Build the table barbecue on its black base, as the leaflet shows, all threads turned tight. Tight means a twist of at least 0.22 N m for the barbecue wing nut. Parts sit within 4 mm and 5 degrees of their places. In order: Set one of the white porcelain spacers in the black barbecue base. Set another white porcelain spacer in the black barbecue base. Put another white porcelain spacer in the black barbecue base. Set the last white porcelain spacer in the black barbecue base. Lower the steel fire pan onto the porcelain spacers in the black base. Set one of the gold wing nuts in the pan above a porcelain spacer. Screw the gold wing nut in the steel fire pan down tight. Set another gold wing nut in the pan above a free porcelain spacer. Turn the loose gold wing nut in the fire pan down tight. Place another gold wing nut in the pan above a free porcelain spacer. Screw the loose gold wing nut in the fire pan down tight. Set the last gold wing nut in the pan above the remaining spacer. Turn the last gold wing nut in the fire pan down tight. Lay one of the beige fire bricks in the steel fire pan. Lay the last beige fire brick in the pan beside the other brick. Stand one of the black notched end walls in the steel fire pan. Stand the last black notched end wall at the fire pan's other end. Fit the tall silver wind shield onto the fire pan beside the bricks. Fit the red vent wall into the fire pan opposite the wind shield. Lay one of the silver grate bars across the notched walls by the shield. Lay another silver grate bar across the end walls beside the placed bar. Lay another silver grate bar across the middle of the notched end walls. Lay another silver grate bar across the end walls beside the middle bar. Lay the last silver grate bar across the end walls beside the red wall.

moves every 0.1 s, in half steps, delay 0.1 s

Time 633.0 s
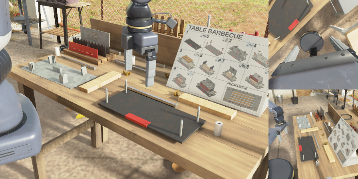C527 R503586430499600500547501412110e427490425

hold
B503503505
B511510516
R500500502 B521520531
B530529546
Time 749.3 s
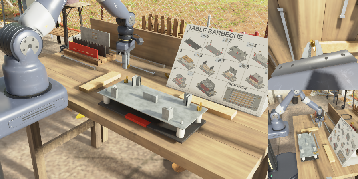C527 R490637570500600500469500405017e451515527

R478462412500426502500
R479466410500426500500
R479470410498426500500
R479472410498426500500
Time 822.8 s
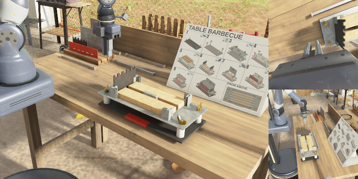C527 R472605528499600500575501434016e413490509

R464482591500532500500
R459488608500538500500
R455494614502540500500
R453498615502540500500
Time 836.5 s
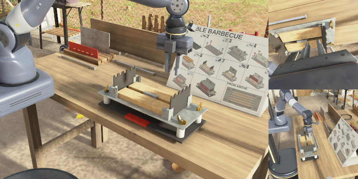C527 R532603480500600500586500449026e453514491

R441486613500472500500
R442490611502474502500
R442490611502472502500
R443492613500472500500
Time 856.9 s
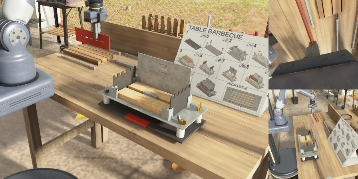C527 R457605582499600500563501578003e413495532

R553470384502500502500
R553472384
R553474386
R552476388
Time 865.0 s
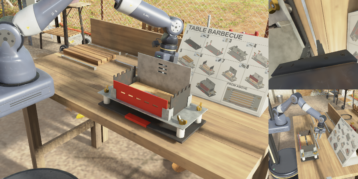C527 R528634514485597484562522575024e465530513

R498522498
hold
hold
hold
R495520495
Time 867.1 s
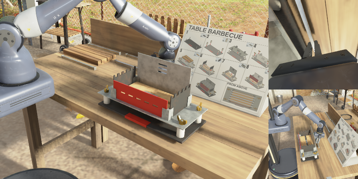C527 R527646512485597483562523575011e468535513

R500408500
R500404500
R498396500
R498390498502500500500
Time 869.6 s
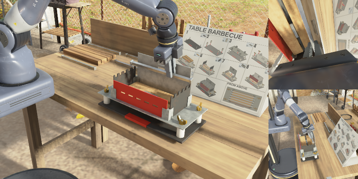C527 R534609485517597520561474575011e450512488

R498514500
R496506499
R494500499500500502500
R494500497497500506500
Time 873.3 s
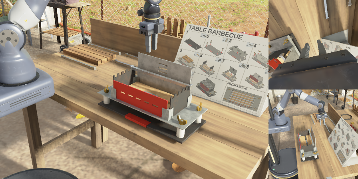C527 R518609551501600503564497576030e446510521

R478552604498500502500
R478554602500500502500
R479556598
R478560593500500502500
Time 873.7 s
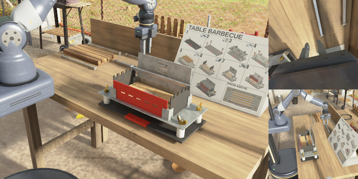C527 R514619571500600501565499576030e449518535

R481560578
R487556557
R492546531
R496536511
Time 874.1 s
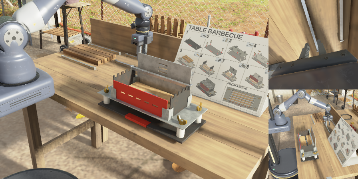C527 R509634589499600500565501576030e451529546

R500518500500500500500
hold
hold
R498498498
hold
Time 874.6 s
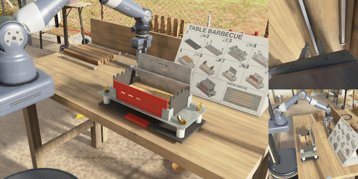C527 R509638590499600500565501576030e452533548

hold
hold
R499500496
hold
R500498498
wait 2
R498514500500500500494
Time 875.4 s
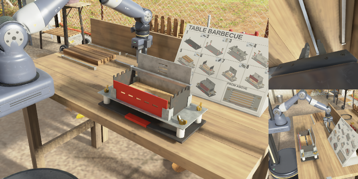C527 R510638590499600500565501576030e452533548

R498530500
R500540500
R500540500
R498534500
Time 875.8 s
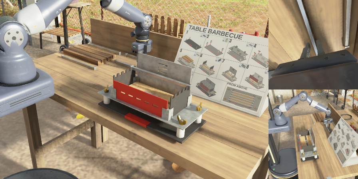C527 R510645590499600500565501576024e454536549

R498526500
R498514498
hold
hold
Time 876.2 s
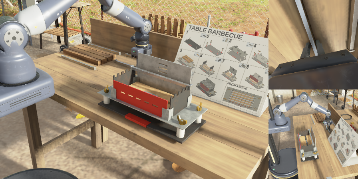C527 R509650590499600500565501576024e455540550

R500496500500500500476
hold
hold
hold
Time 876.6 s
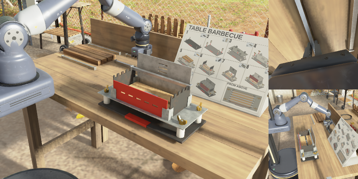C527 R509650590499600500565501576011e455540550

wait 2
R499476494
R501450486500500498500
R504428468502500498500
R508418447504500499500
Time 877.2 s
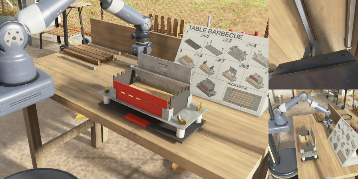C527 R510645589500600500565500576011e454536548

R513414425505500497500
R513416411505500497500
R515420401505500497500
R516426397505500497500
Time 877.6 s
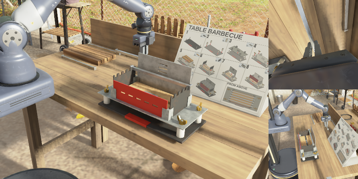C527 R513627574502600503565496576011e450521536

R516430395505500497500
R515432391507500495500
R515438391507500495500
R517440391505500497500
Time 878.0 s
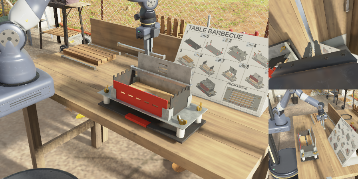C527 R517612551505600508564491576011e445509521

R518444389505500497500
R518448385505500495500
R517454383507500495500
R517458383507500495500
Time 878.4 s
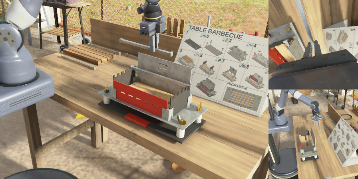C527 R521600526509599512564485576011e441503508

R519466381505500495500
R519476383505500495500
R517490393505500495500
R514502407505500495500
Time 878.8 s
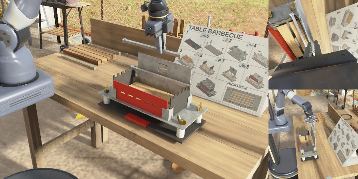C527 R526593500513598517563479575011e440503497

R511520425505500497500
R507534442
R505548464
R501556482500500498500
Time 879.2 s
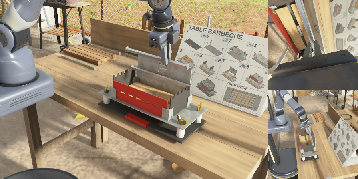C527 R529597482515597520562475574011e444507488

R499554494
R500542500
R500524502
hold
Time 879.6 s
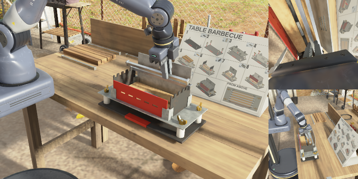C527 R530609480516597520562474574011e448511486

hold
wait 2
R498496502502500500500
R497496504
hold
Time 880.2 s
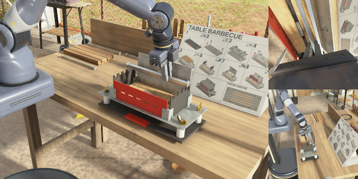C527 R530610480516597521562474574011e448511486

hold
hold
R498506500502500502500
R498516500
R500514502
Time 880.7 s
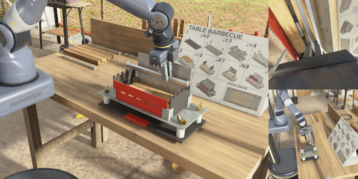C527 R530611480516597521562474574011e449511486

R498504502
R496500499498500502500
R494500497495500505500
R496502499488500512500
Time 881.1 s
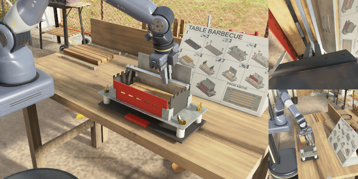C527 R530613480515597521562474574011e450512486

R498506500480500517500
R498508502478500520500
R500506500478500520500
R500502500486500511500
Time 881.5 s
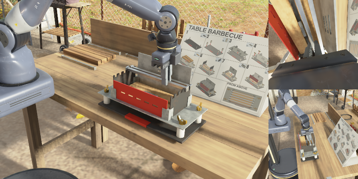C527 R529615480504600507564492577011e453515489

R498498502495500503500
R498498502
hold
R498500500500500500510
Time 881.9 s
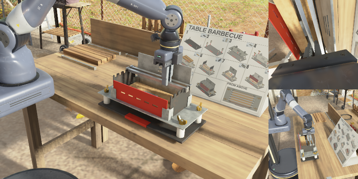C527 R529615480498600501564500577011e455517491

R498500500500500500504
hold
hold
hold
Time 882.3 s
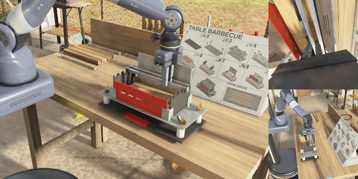C527 R529615480498600501564501577015e455517491

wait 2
R498472502
R498444502
R498422502
R500416502
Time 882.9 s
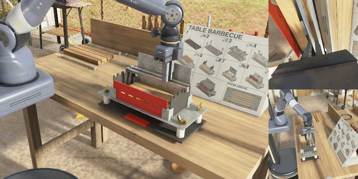C527 R529611480499600501564500577015e454515491

R499430514
R496450532502500498509
R495470558505500497500
R494484582505500497500
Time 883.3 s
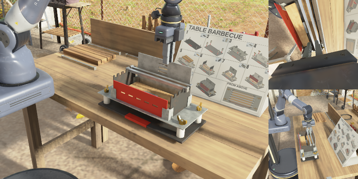C527 R529595484499600501563499577017e449510493

R495500607505500497500
R494512623505500495500
R494518625505500495500
R492522625507500495500
